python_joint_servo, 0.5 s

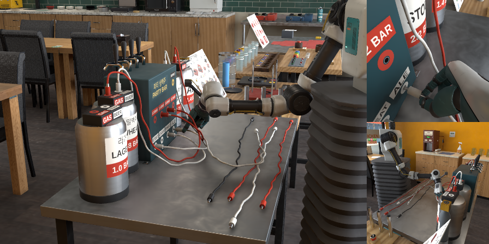R joints 22 3 72 -33 -75 124, 557 -365 49, 57 -1 -82, -29 -94 -19, 0, tips 15 37 124, 16 55 126, 6 45 63, -10 43 56, -22 42 51. Torso joints 360. Base. Camera 726 1391 630, -9 -95 -30, -100 9 0
arm.servo_j([0.392, 0.058, 1.251, -0.578, -1.312, 2.170])
arm.gripper.move(0.000)
arm.move_thumb(0.015, 0.037, 0.124)
arm.move_index(0.016, 0.055, 0.126)
arm.move_middle(0.006, 0.045, 0.063)
arm.move_ring(-0.010, 0.043, 0.056)
arm.move_little(-0.022, 0.042, 0.051)
torso.move(0.360)
base.move(0.000, 0.000, 0.000)

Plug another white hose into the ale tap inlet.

arm.servo_j([0.418, 0.040, 1.194, -0.642, -1.315, 2.283])
arm.move_thumb(0.017, 0.056, 0.117)
arm.move_index(0.019, 0.037, 0.118)
arm.move_little(-0.022, 0.041, 0.051)
